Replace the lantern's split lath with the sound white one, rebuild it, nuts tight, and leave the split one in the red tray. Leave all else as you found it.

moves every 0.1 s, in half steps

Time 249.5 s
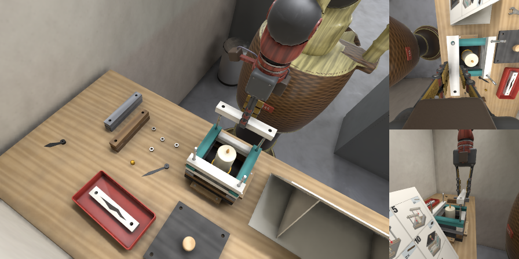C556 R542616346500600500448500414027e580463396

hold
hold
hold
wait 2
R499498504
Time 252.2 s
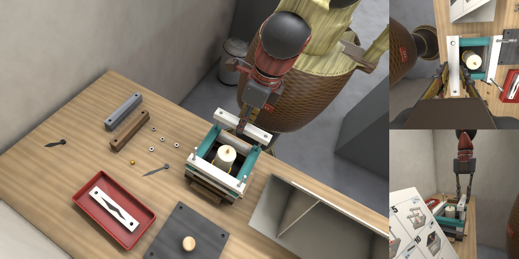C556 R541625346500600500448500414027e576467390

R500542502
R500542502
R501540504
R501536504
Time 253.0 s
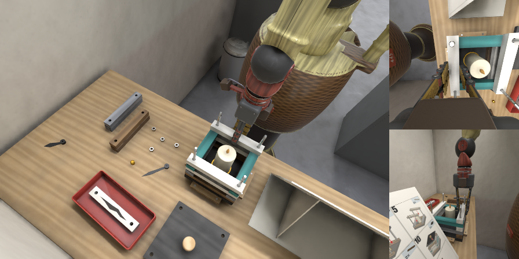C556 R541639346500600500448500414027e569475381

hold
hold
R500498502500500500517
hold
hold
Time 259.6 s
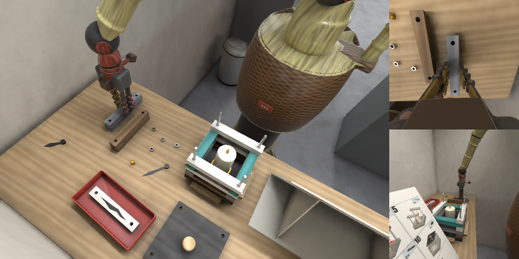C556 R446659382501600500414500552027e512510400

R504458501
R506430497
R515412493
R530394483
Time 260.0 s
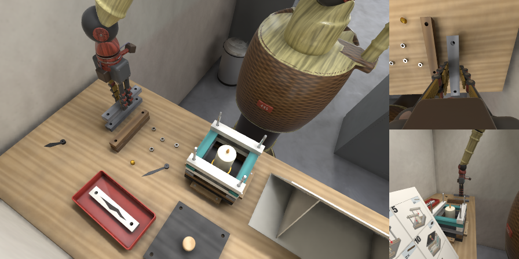C556 R447647382500600500414500552027e517501401

R546388474
R565392463
R577404454
R590422446
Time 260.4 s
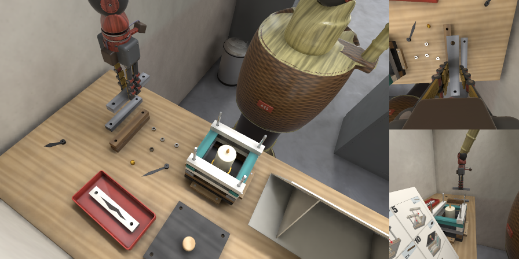C556 R459626375499600500414499552027e532484400

R597434441
R605446438500500498500
R609454435
R611464435
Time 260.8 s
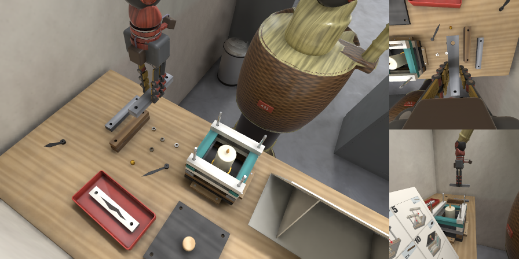C556 R479615363499600500414499552027e548473397

R610472433
R612478432
R614482432
R614486432
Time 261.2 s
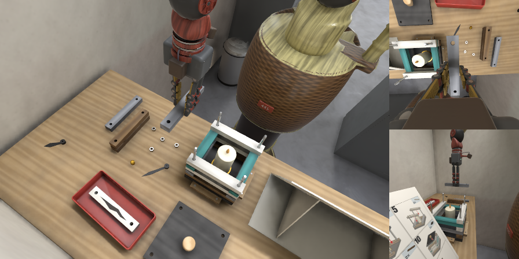C556 R502610349499600500414499552027e562468394

R614490432
R614494432
R614498432
R613500434
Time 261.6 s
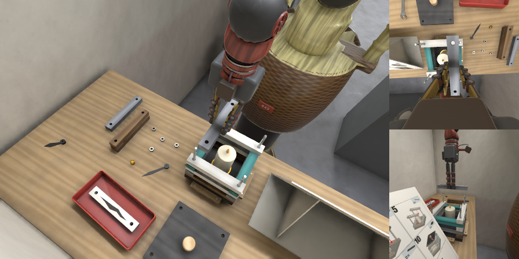C556 R525609335499600501414499552027e573465391

R607502437
R592504446
R574508457
R546516474
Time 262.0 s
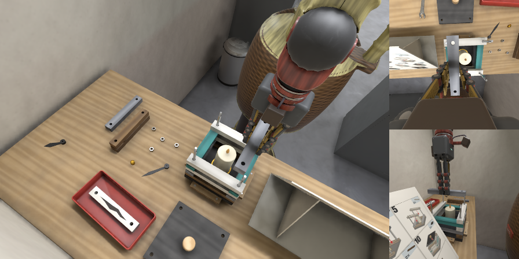C556 R545610323499600500414499552027e580465386

R522522488
R508522499
R502518502
R501510504
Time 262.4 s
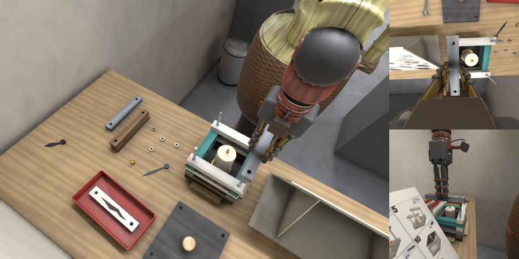C556 R548615321501600500414500552027e579467383

R501504504
hold
hold
hold
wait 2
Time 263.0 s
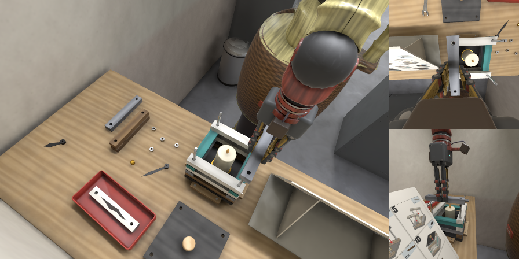C556 R548616322501600500414500552027e579468382

R497498505
hold
hold
R498496502500500502500
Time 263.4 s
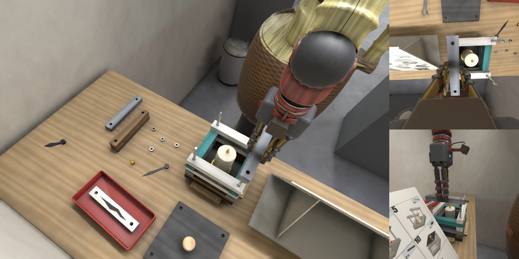C556 R547616322500600500414500552027e579468382

hold
hold
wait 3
R501498504
R503502504
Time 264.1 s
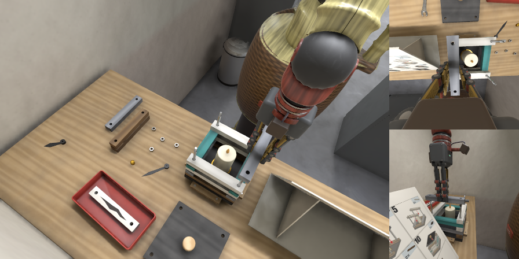C556 R547616322500600500414500552027e579468382

R503504504
R503506504
R501506504
R499506504
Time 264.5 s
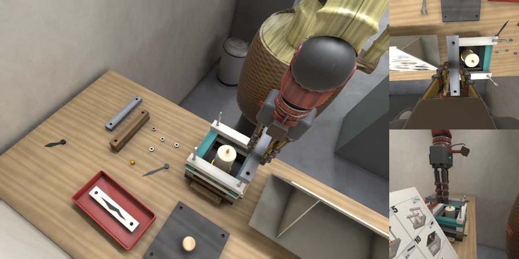C556 R548618322500600500414500552027e579468381

R499504504
hold
hold
hold
R501512504
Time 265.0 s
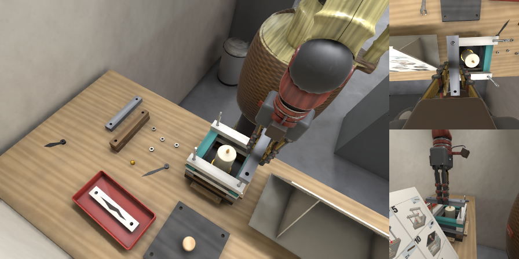C556 R548619322500600500414500552027e579469381

R500530502
R500542502
R500540502
R501538504
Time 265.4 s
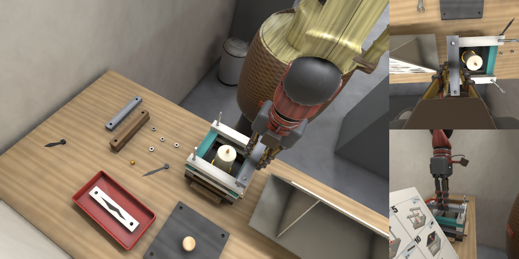C556 R548627322500600501414500552027e576473376

R501534506
R501528506
R498518502
R498508502
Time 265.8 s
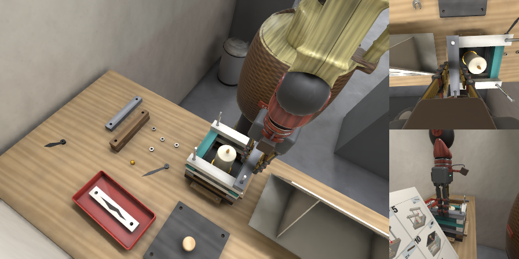C556 R548634322500600500414500552027e574476372

hold
hold
R501496504498500500517
hold
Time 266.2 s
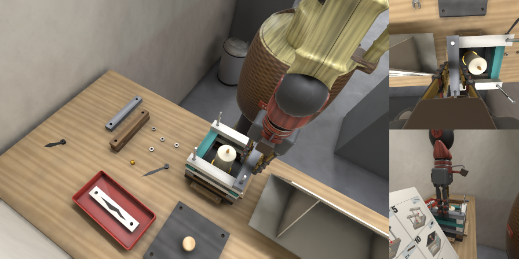C556 R548634322500600500414500552027e574476372

hold
hold
hold
hold
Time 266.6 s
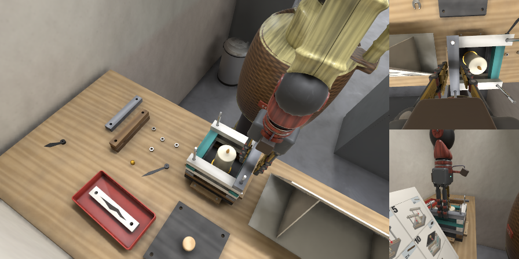C556 R548634322500600500414500552040e574476372

hold
hold
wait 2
R498480502
R498464502
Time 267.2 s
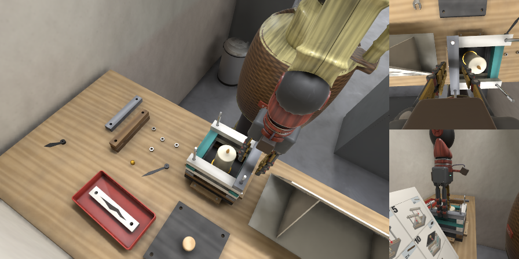C556 R547632322500600500414500552044e574476373

R489448508
R477446518
R445450536
R416462553
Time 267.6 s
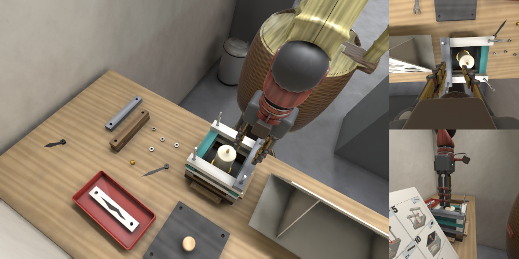C556 R540622327500600499414500552044e575471380

R394476567
R386486570502500500500
R385494574
R385498574
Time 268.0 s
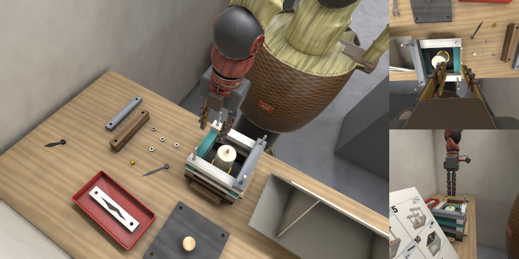C556 R517620340501600499414501552044e566470387

R385502574
R385504572
R385508572
R385512574
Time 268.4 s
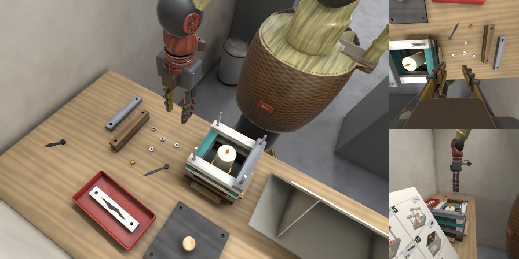C556 R492621354501600499414501552044e553474392

R385518574
R386522572
R388528570
R390536569
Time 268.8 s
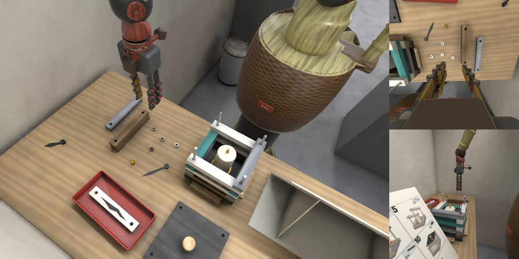C556 R469627369501600500414501552044e538481396

R396550566
R403562561500500502500
R420580552
R440592541
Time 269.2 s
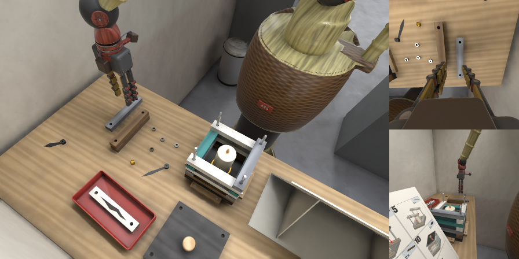C556 R449641380502600499414502552044e521495400

R468586524
R487568508
R498546502
R504530501
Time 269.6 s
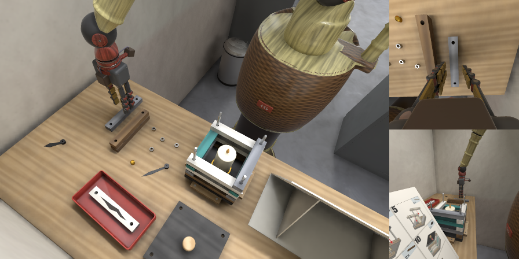C556 R446654382501600500414501552044e514506400

R504514499
hold
hold
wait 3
R506494499
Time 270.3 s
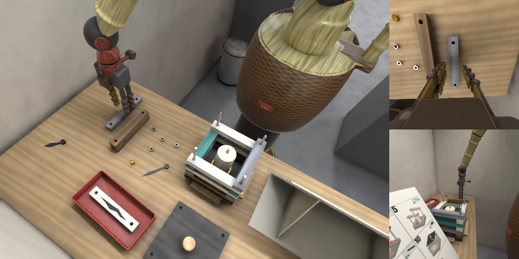C556 R446656382500600500414500552044e513508400

hold
hold
hold
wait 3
R500508500
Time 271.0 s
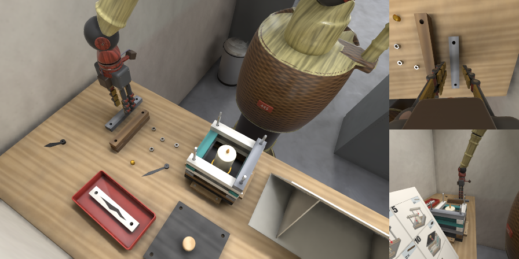C556 R446656382500600500414500552044e513507400

R500520500
R500528502
R500526502500500502460
R504522501500500502460
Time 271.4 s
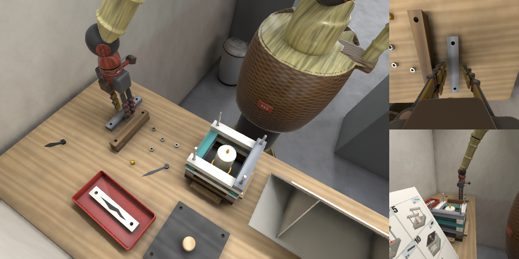C556 R445661382500600500414500552044e511512399

R504516499500500500460
hold
hold
R502496502500500502461
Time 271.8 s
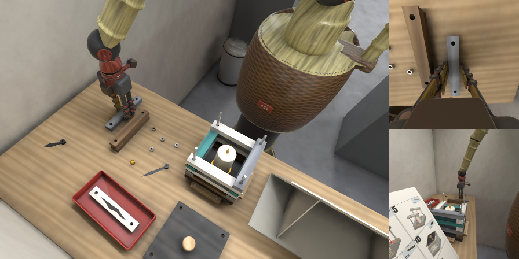C556 R446664382500600500414500552031e510513399

hold
hold
hold
R502480500
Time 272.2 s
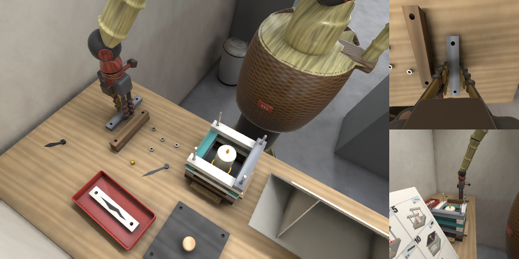C556 R446664382500600500414500552027e510513399

R504458499
R504430497
R510412496
R517392491
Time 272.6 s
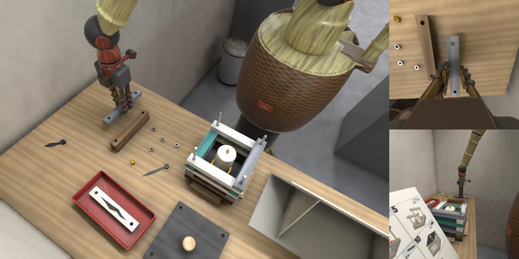C556 R446652382499600500414499552027e515505400

R530380485
R544378474
R559386466
R572400457
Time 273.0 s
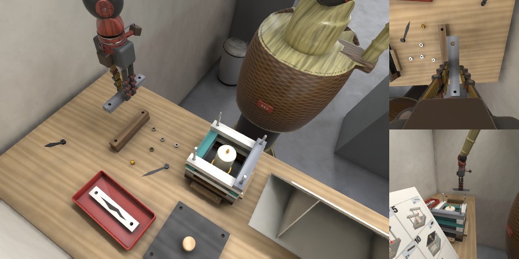C556 R454629377499600500414499552027e529487400

R585412451
R596430443
R603444440
R609458437
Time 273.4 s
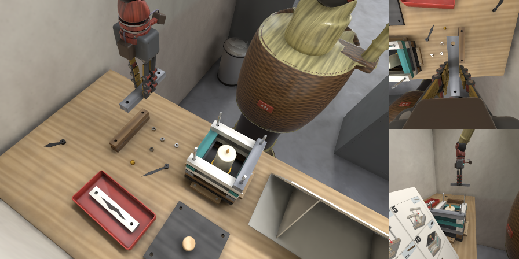C556 R473614366499600500414499552027e545475398

R611468435
R613478434
R613486434
R613492434
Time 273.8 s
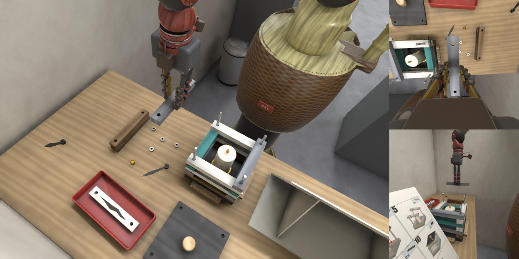C556 R495609353499600501414499552027e560468395

R609498435
R596504443
R576508457
R548516474
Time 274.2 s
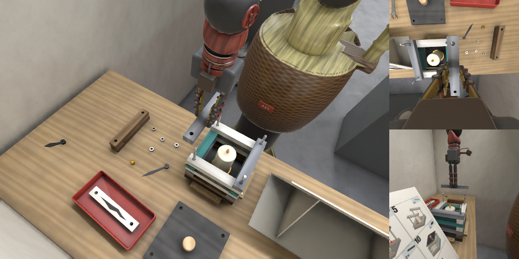C556 R515610341499600501414499552027e568466392

R522522488
R508524499
R500520502
R500512502
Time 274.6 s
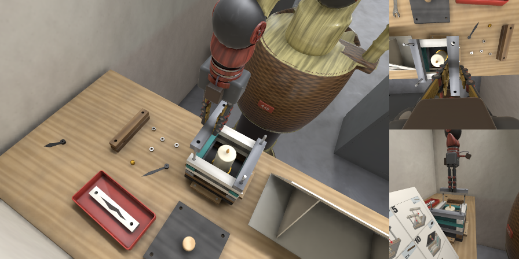C556 R518615340500600500414500552027e567468389

hold
R503498504
hold
R500498502
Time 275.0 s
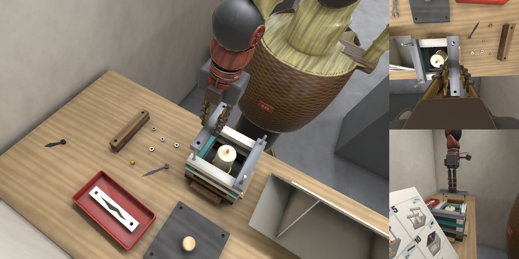C556 R518616340500600500414500552027e567469389

hold
hold
hold
R499496504
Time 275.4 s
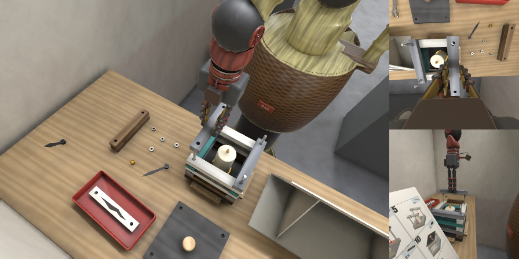C556 R518616340500600500414500552027e567469389

hold
hold
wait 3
R501498504
hold
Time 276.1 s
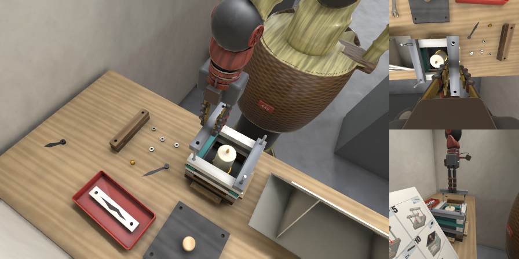C556 R518616340500600500414500552027e567469389

hold
R500496502
hold
R498500500
R498502500
R498506502
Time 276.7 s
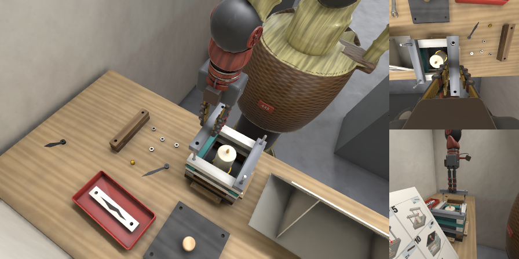C556 R517617340500600500414500552027e566469389

R500506502
R500506502
R500504502
hold
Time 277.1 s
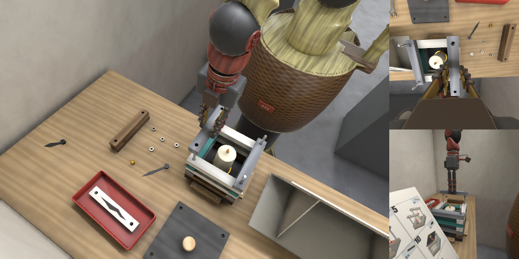C556 R517619340500600500414500552027e565470388

R501500504
hold
hold
R502512502
R502528502
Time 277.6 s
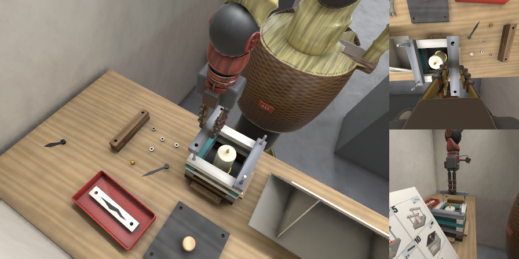C556 R517620340500600500414500552027e565470387

R502540502
R500542502
R501540504
R501536504
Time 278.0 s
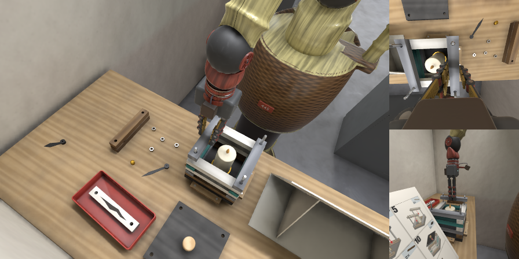C556 R517629340500600501414500552027e561475383

R500526502
R500518502
R500506502
hold
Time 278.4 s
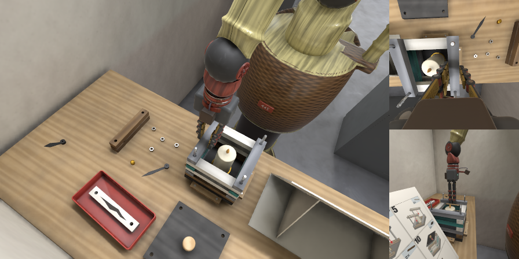C556 R517634340500600500414500552027e559478381

hold
R500498502500500500517
hold
hold
hold
